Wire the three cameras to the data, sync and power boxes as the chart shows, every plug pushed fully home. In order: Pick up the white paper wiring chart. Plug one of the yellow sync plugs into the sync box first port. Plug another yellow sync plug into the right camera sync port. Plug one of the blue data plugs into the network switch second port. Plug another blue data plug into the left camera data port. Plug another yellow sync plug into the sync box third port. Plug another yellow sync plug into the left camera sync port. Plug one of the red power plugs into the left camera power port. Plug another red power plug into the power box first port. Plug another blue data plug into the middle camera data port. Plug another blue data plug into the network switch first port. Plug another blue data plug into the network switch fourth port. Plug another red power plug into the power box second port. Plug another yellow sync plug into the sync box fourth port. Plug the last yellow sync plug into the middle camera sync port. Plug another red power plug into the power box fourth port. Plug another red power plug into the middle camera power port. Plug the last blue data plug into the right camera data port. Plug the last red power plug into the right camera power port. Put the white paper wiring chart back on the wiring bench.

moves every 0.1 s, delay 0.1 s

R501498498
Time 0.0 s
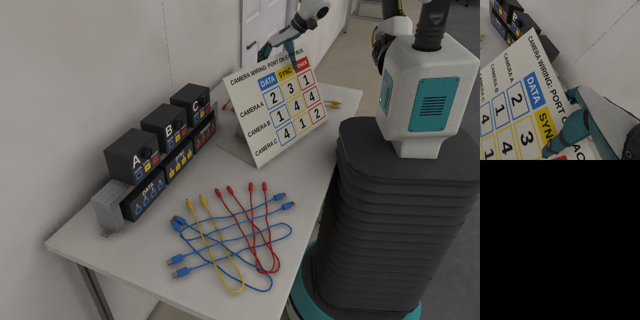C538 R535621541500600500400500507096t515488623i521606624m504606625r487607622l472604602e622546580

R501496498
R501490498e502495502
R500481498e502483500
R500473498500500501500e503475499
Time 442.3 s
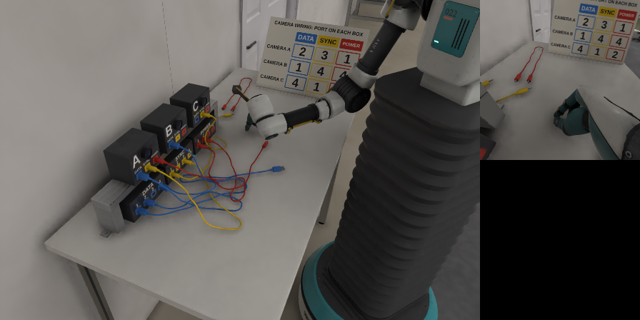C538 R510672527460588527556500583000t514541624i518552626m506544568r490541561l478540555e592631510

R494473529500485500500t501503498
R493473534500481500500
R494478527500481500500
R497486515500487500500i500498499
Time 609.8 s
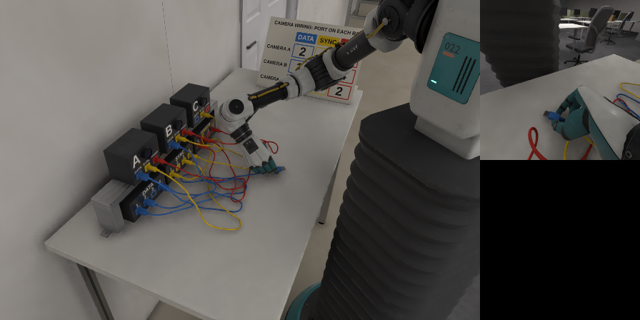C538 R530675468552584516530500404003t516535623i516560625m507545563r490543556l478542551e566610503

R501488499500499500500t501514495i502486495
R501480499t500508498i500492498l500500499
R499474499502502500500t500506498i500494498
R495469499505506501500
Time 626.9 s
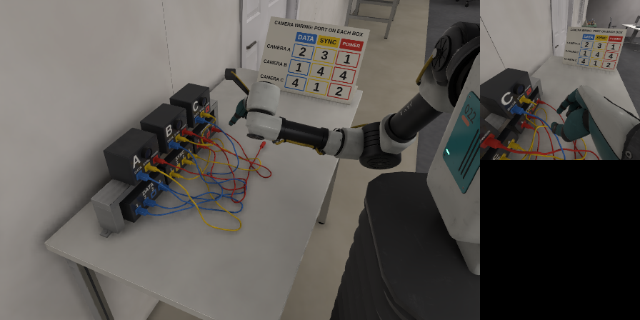C538 R499637480448581525541498591010t515529625i515564625m506543574r490540566l478540559e592624427

hold
hold
hold
Ri500501500
Rt500496501i500507502
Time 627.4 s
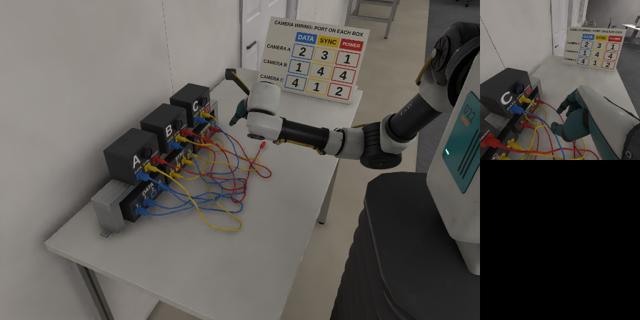C538 R499637480448582525541498591010t515529625i515564625m506543574r490540566l478540559e592624427

Rt500483502i499520502
Rt500469501i500532500
Rt500465498i500533497
Rt500475496i501522496
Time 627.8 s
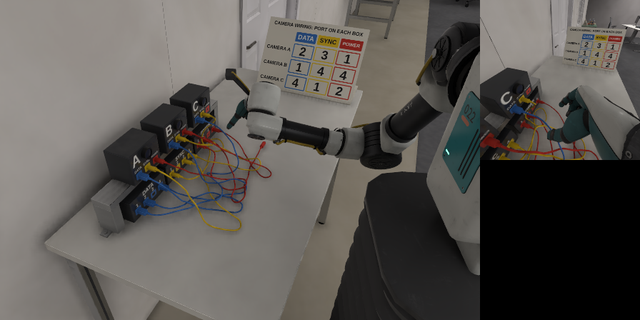C538 R499637480448582525541498591061t515496625i515600625m506544574r490540566l478540559e592624427

hold
hold
hold
R507502501500505501500t500510501i500494501
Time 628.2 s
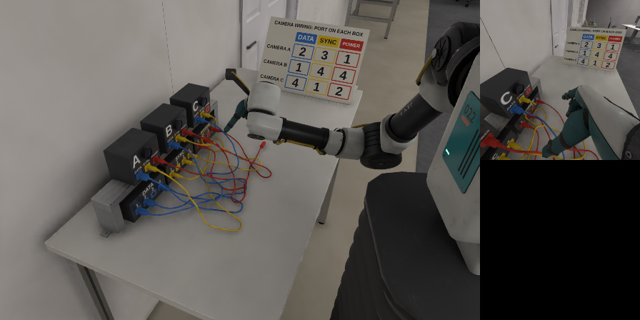C538 R499637480448582525541498591072t515488623i515606624m506543574r490540566l478540559e592624427

R513506502500509502500t500516500i499488502
R518510503499514503500t500515497i500487501
R521512504499517503500t500512492i500487494
R522513505499519504500t501512484i500488489
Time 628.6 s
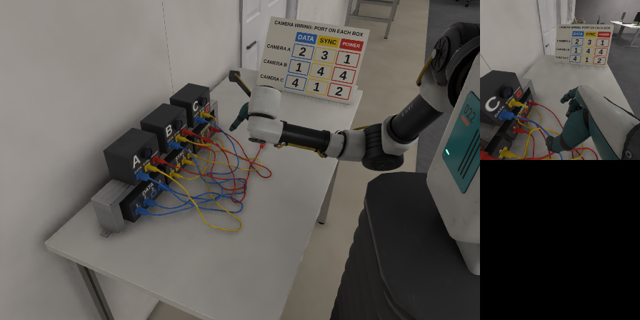C538 R506641482451580534558501581042t515508619i515587622m506544574r490540566l478540559e593625426

R523515506500520504500t501511486i501488483
R523515506500520504500t501511491i501490488
R523515507500520504500t501510497i502490494
R522515507500520504500t501511499i501490499
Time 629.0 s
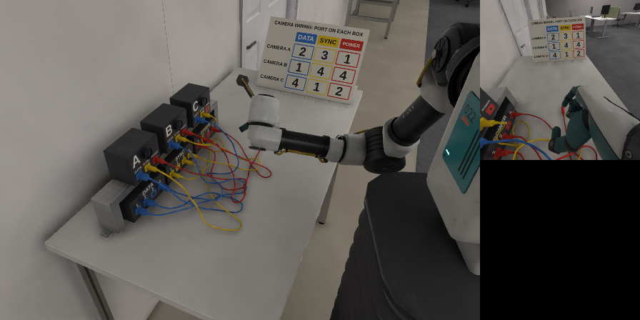C538 R513647485456578545576505565024t517521607i516575608m506544574r490540566l478540559e593626424

R522515507500520503500t500503499i500498499
R520516507499520501500t500506497i501493496m500500498r500500498l501500499
R518516508498520499500t500502500i500496500m500500501r500500501l501499500
R514516508495519496500t500501499i501492498m500500499r500500499l500500499
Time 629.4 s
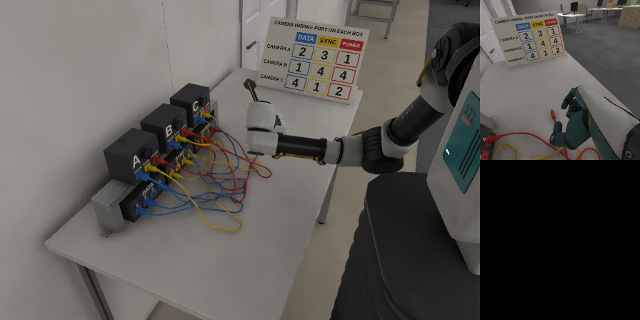C538 R521653489468577555590507542012t517528605i518566606m506543573r490540565l479539559e590626424

R511515507494517493500t500498501i500499502m500500501r500500501l500500501
R508514505492514492500t501503499i501496499m500500499l500501500
R506513504493511493500t501512496i502490496m500500497r500501498l500500498
R503517508495507495500t500502500i500498500m500500501r499500500l500499500
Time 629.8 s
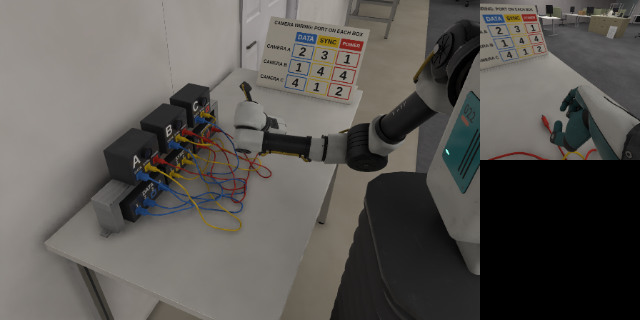C538 R524660491487585552597501523006t518532605i519560605m506543573r490540565l479540559e580623425

R501520511498503498500t500497502i499505503r500500501l500499501
R501515507
R502505502i499504501r500500501
hold
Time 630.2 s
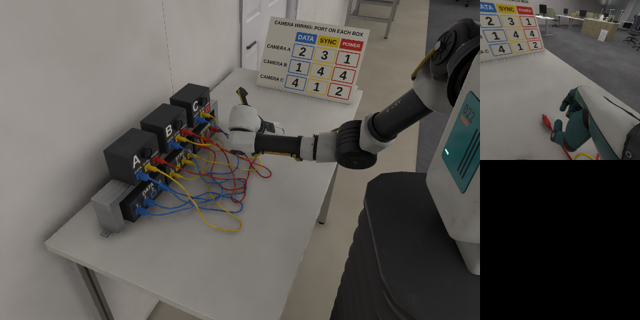C538 R524666495490586550598500520011t518529606i518565608m506543575r490540566l479539560e576622425

hold
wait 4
R501499499
hold
hold
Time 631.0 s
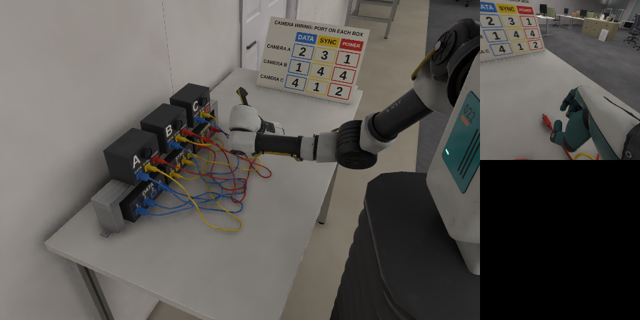C538 R524666495489586550598500521011t518529607i517565608m506543575r490540566l479539560e576622425

hold
R500509508500504500500t499497500i499503500
R498519516500507500500
R498523517500506500500i500502500
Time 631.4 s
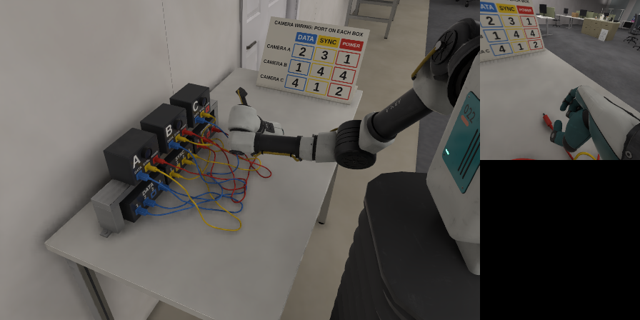C538 R523670498492586551599500516014t517527606i517567608m506543575r490540566l479539560e571620426

R499520512t500499500i500501500
R502515506
R503510501
R505506497
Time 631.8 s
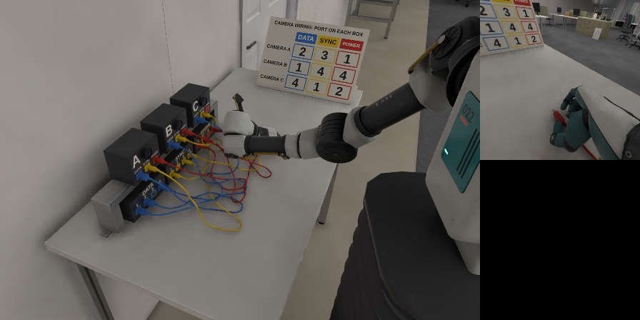C538 R522677502493586551599499514015t517526606i517568608m506543575r490540566l479539560e564617425

R504503497
hold
hold
hold
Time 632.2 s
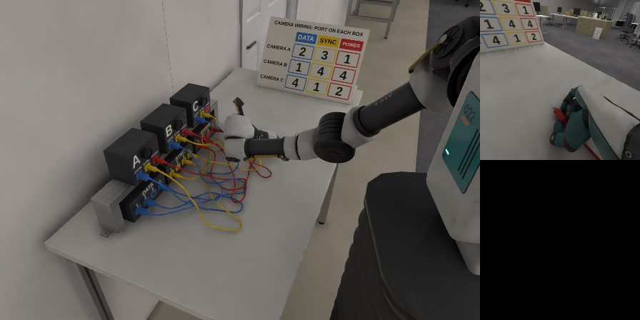C538 R522679502493586551599500514015t517526606i517568608m506543575r490540566l479539560e563616425

hold
R504498498
R504499498t500505500i500495500
hold
R505498497i500495500
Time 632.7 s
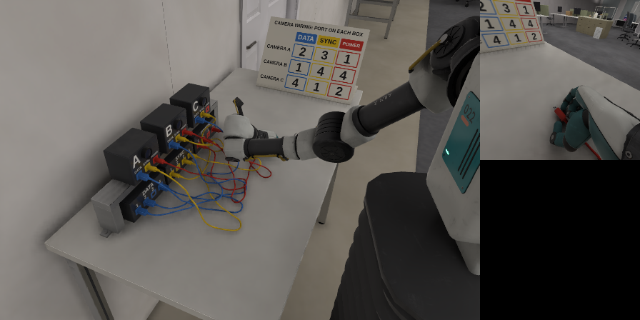C538 R522679502493586551599500514010t518529606i517565608m506543575r490540566l479539560e562616425

Rt500502500i501495500
Ri501495500
Rt500502500i501495500
Rt500503500i501495500
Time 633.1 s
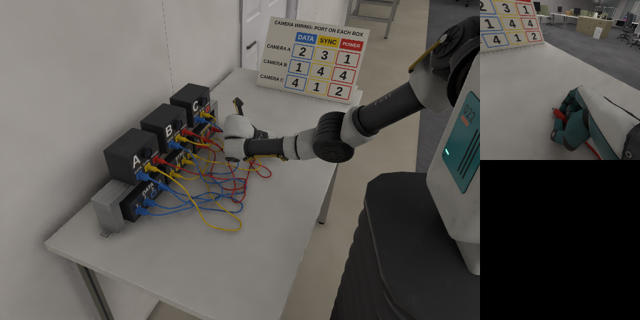C538 R522679502493586551599500514006t518531606i518560608m506543574r490540566l479539560e562616425

Rt500500499i500499499
Rt500502499i500498498m500500498r500500498l500501499
Rt500504498i500496497m500500497r500500497l501500497
Rt500503499i500497499m500500497l501501497
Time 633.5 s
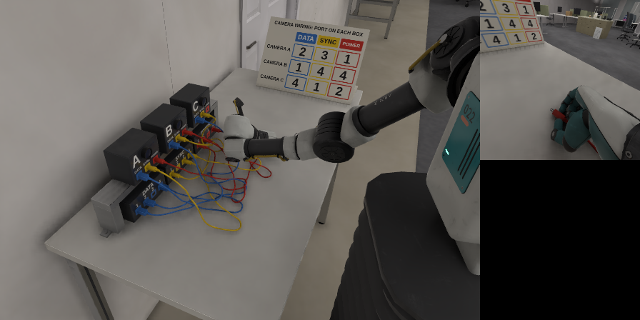C538 R522679502493586551599500514004t518533606i518558607m506543573r490540564l479539558e562616425

Rm500500497r500500497
Rt500501500m500500497r500500497l500500498
Rm500500497l500500498
Rm500500497r500501498
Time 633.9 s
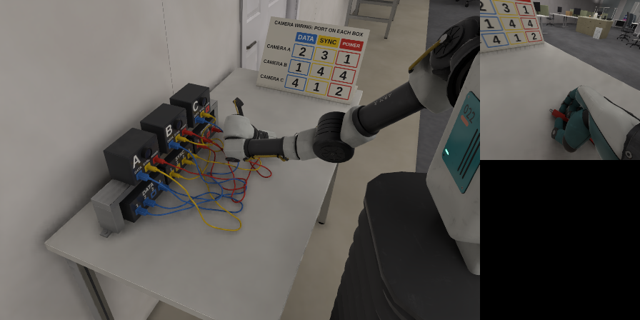C538 R522679502493586551599500514003t518533606i518558607m506543569r490540561l479540555e562616425

hold
hold
R507495508501495500500t500503499i501496499m500501499r500501498l500501499
R509493518501490500500i501495498m500501498l500501498
R510492524501486500500t500504498i501494498m500500497r500501498
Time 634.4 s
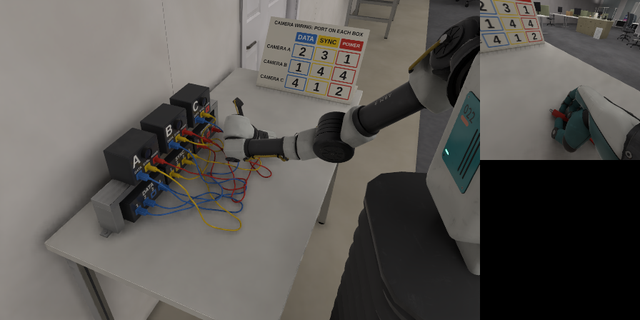C538 R523678506490586551598499520003t518533606i519558608m506544566r490541559l478541554e565617426

R508493523500486501500t500505498m500500497r500501498l500501498
R507495521500485501500m500501498
R505495520500485500500r499501498
R504495519501484500500i501494497l500500499
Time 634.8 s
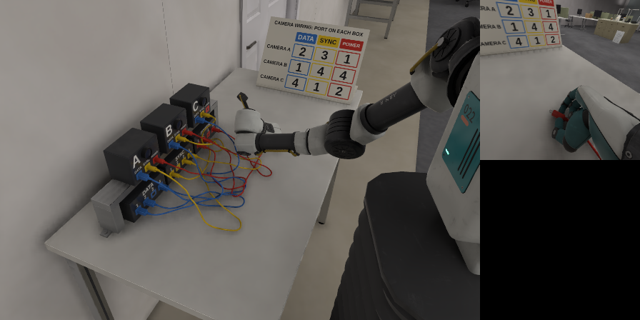C538 R524677514481586548593500537003t517534606i518557608m506545563r490542557l478542552e573617431

R502494518501484500500i501495497
R502493516500484501500i501494497
R501491516500485501500i501495497
R500489516500485501500i501494497
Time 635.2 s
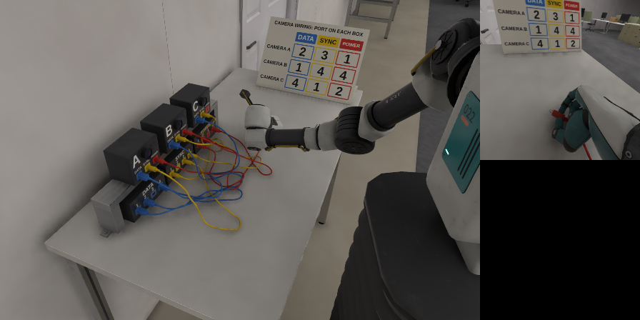C538 R523676521471586542582500557003t517534606i518557608m506545563r490543556l478541551e580617435

R499487515501485500500i501495497
R496482509500486500500m500500499
R492475504500487500500
R486466499500485501500
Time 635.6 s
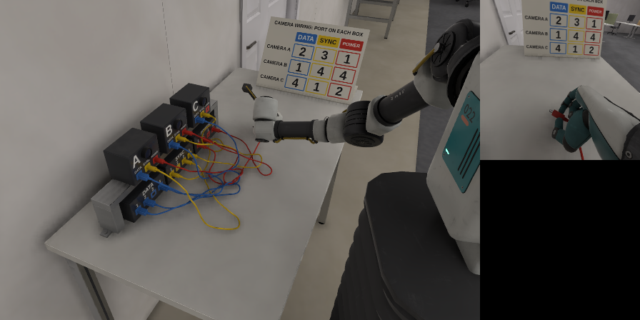C538 R520670527463586535568500573003t517534606i518557608m506545562r490543556l478541551e586615440

R482460494500483501500t501506497i501494496
R479459482499484501500t501507497i501493496
R477463470498487502500t501508496i502492495
R476469460495489504500t501509496i502491495
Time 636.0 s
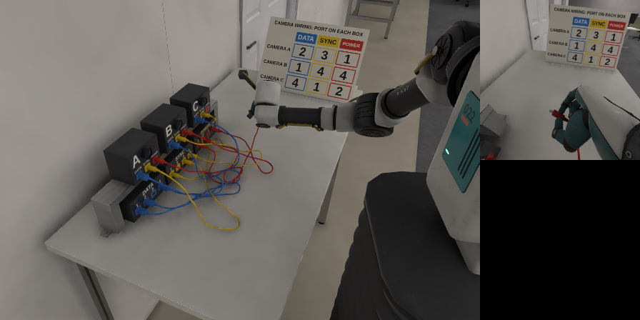C538 R510655520455586525551502586002t517534606i518557608m506545562r490543556l478541551e592612444

R475474457492491505500t501510495i502490494
R474479461489494506500t502510495
R470483470487496506500t502511495i502489494
R468491485489497505500
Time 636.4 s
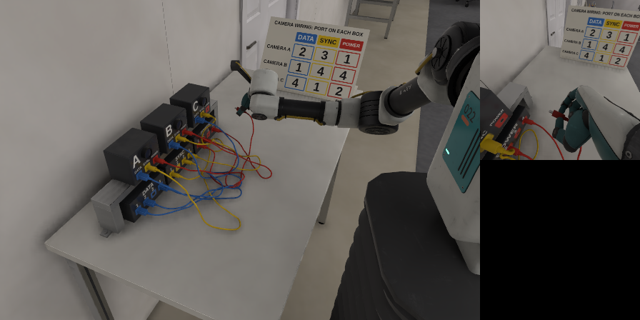C538 R498647505447584509542517589001t517535605i519557608m506545562r490543556l478541551e590612444

R470500498493498503500t502507497i501492496
R476505505t502504499i500495498
R482505506499500501500t502505498i500494497
R492503504t502507497i502493496
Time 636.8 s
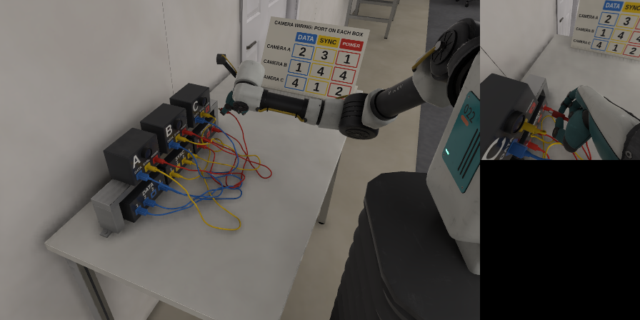C538 R488648505445584503540523589002t517534606i519557608m506545562r490543556l478541551e577612440

Rt502508496i502491495
R504498499t501505498i501495497
hold
hold
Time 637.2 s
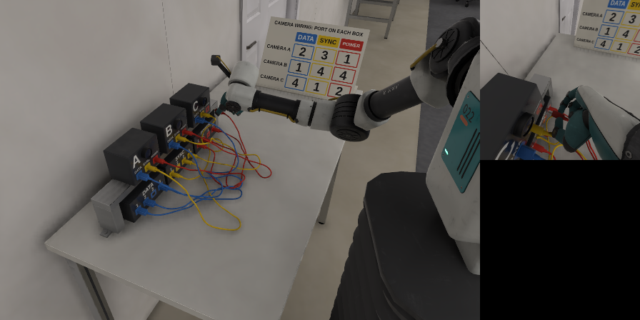C538 R486648506445583502540524589002t518534606i519557608m506545562r490543556l478541551e575612439

hold
R499499502497497494500
R496498504495493488500
R494497504496494490500i501494497
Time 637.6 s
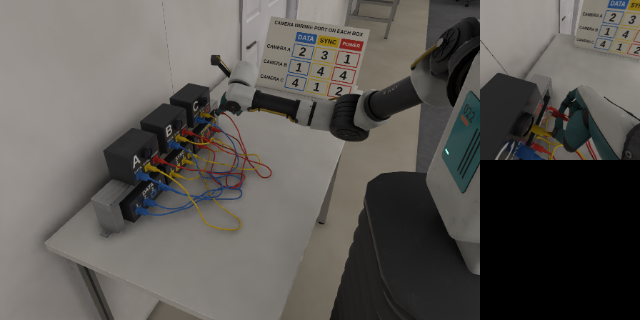C538 R485649507449586499539524589002t518534606i519557608m506545562r490543556l478541551e570609439

R495498501
R498498501500500499500
R500497501
R501498501
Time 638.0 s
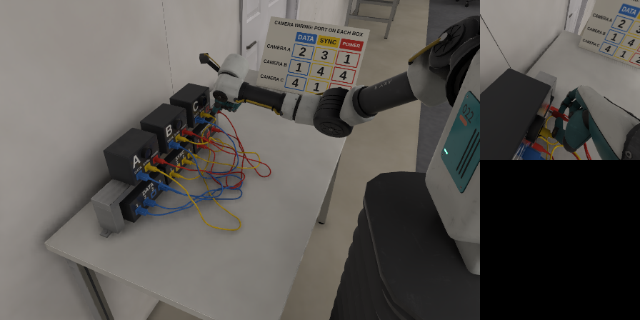C538 R482648508455589494536524590002t518534606i519557608m506545562r490543556l478541551e564607439

R500499500
R499498500
R500498500
R502498500
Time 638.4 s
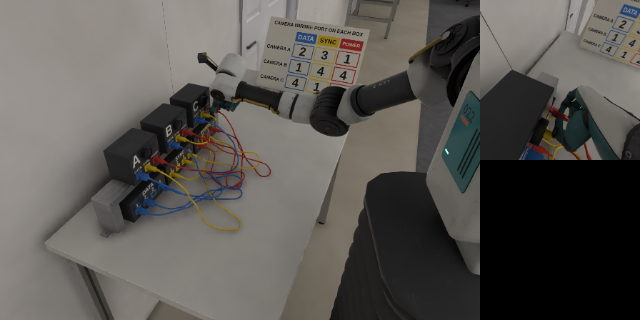C538 R481648509455589494536524590002t518534606i519557608m506545562r490543556l478541551e562606438

Rt502506498i501494497
R503498499t502507497i501493496
Rt502508496i501492495
Rt502509496i501491495
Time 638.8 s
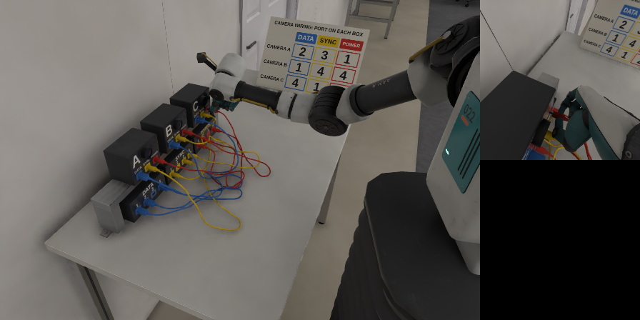C538 R481649509455589495536524590002t518534606i519556608m506545562r490543556l478541551e561606438

Rt502511495i502489494
R502498500
R501498500
hold
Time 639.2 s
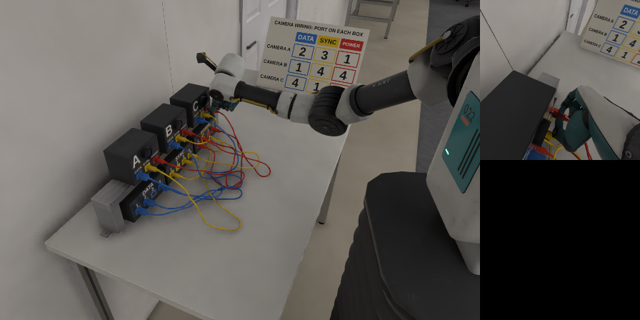C538 R480649509455589495536524590002t517534606i518556608m506545562r490543556l478541551e561605438

R502497499
hold
hold
R502497499t504517491i504484489m500500501
R501497500t504522487i505480485
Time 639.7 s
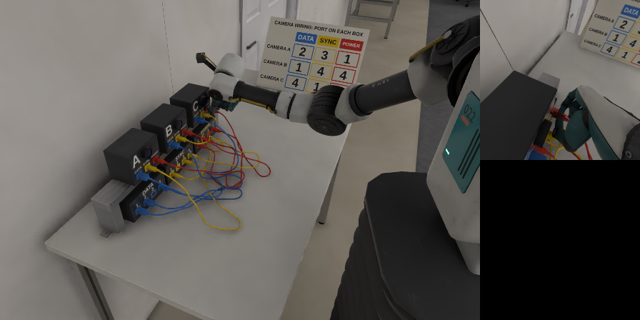C538 R480649509455589495536524590001t517534606i518556608m506545562r490543556l478541551e561605438

R500497500t504522486i505479484
R500497500t504523486
R499496500t505523486
R499496501
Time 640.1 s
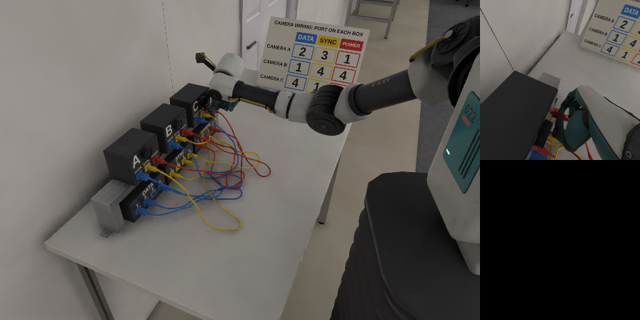C538 R480649509456589494537524590001t517535606i518556608m506545563r490543556l478541551e559605437

R498496501
R498496501
R497496501
R497496501
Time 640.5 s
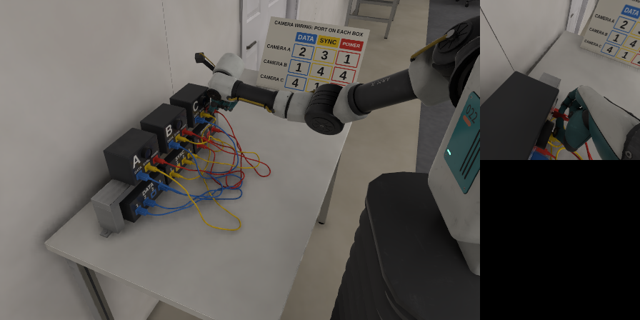C538 R480649509456590494537524590000t516535606i518556608m506545563r490543556l478541551e558604437

R496496501
R496496501t505522486
R496495501
hold
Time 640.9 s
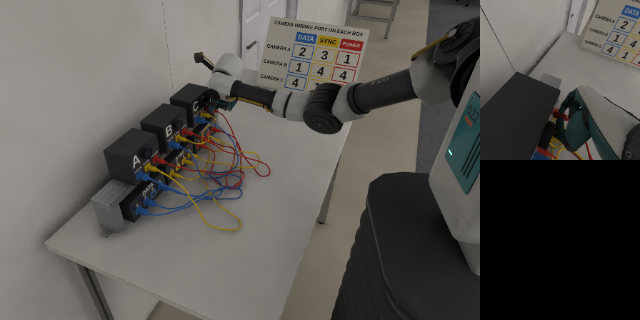C538 R479649510456590495537524590000t516535606i518556608m506545563r490543556l478541551e557603437

hold
R502496499
R504497498t504517490i504483489
Rt501506497i501493497
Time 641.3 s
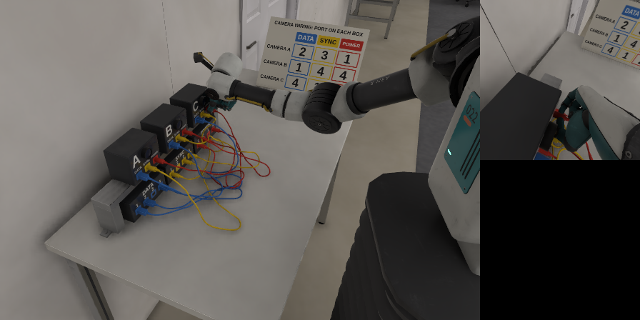C538 R479649510455589495536523590000t516535606i518556609m506545563r490543556l478541551e558604437

R504497498t500499500i500501500
Rt500497500i500503500
Rt500495500i499505499
Rt501493501i499507499m500499505r500500503l501499504
